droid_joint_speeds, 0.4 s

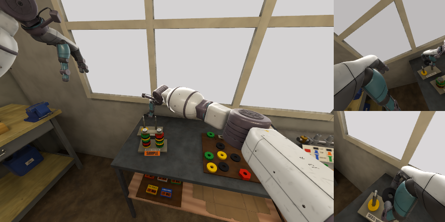R joints 97 5 -84 57 64 -52 52, 912 211 178, -6 29 -96, 98 19 -1, 30, tips 24 24 136, 24 92 137, 9 56 79. L joints 93 63 -36 102 66 -104 34, 669 462 531, 0 0 -100, -99 -17 0, 119, tips 22 14 152, 30 -130 154, 6 -130 154. Torso joints 524. Base. Camera 172 10 662, 85 9 -52, 10 -99 0

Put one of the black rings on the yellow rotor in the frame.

[0.00, -0.08, 0.01, -0.11, 0.01, 0.02, -0.05, 0.88, 0.000, 0.000, 0.000, 0.000, 0.000, 0.000, 0.000, 0.000, 0.000, 0.00, 0.00, 0.00, 0.00, 0.00, 0.00, 0.00, 0.00, 0.000, 0.000, 0.000, 0.000, 0.000, 0.000, 0.000, 0.000, 0.000, -0.001, 0.000, 0.000, 0.000]
